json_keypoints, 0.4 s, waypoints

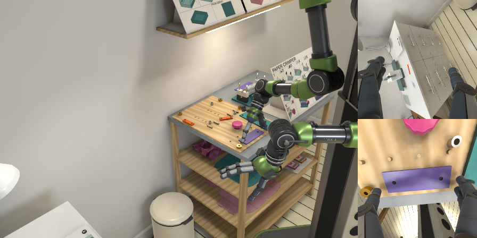R 203 -325 31, -1 0 -100, -81 -58 0, 126, tips 0 -83 141, 12 83 142, -12 82 142. L 416 192 198, 76 -7 -65, -64 6 -76, 126, tips 0 75 145, 12 -74 147, -12 -74 147. Base. Camera 657 1027 996, -6 -85 -52, -99 10 -6
{"right": {"points": [204.2, -325.1, 150.7, 262.8, -282.3, 30.4, 144.2, -367.6, 31.0], "thumb": [0.0, -83.4, 140.6], "index": [11.5, 82.6, 141.6], "middle": [-11.5, 82.4, 141.9]}, "left": {"points": [324.8, 200.1, 275.6, 369.2, 196.2, 142.4, 463.1, 187.9, 254.0], "thumb": [0.0, 75.2, 145.4], "index": [11.5, -74.0, 146.6], "middle": [-11.5, -74.0, 146.6]}, "base": [0.0, 0.0, 0.000]}

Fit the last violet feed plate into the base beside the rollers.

{"right": {"points": [204.5, -324.9, 138.5, 262.8, -281.7, 18.2, 145.0, -368.1, 18.8], "thumb": [0.0, -81.8, 141.9], "index": [11.5, 80.4, 142.9], "middle": [-11.5, 80.3, 143.1]}, "left": {"points": [325.2, 199.7, 275.1, 369.9, 196.2, 142.0, 463.6, 187.7, 253.8], "index": [11.5, -74.1, 146.5], "middle": [-11.5, -74.1, 146.5]}, "base": [0.4, 0.2, 0.000]}
